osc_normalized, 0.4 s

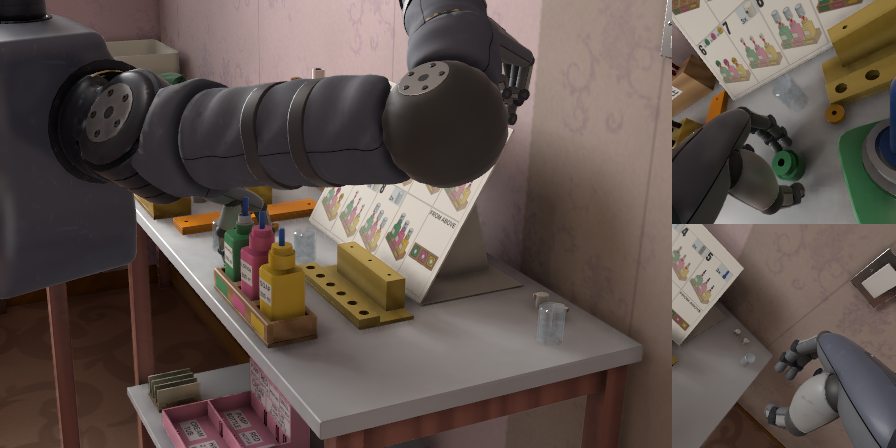R 440 -331 1143, 0 0 -100, 100 -9 0, 38, tips 15 21 125, 24 73 125, 6 73 125, -10 40 66, -21 39 60. L 463 139 839, 0 0 -100, -100 0 0, 44, tips 15 -17 125, 24 -76 125, 6 -76 125, -10 -40 66, -21 -39 60. Base. Camera -428 -1013 1413, 65 68 -34, 73 -68 1

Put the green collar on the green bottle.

[0.000, 0.000, 0.000, 0.000, 0.000, 0.000, 0.22, 0.000, 0.000, 0.000, 0.000, 0.000, 0.000, 0.000, 0.000, 0.000, 0.000, 0.000, 0.000, 0.000, 0.000, 0.000, 0.000, 0.000, 0.000, 0.000, 0.000, 0.000, 0.32, -0.003, -0.034, 0.002, 0.000, 0.033, 0.000, 0.001, 0.029, 0.001, 0.000, 0.000, 0.000, 0.000, 0.000, 0.000, 0.000, 0.000, 0.000]
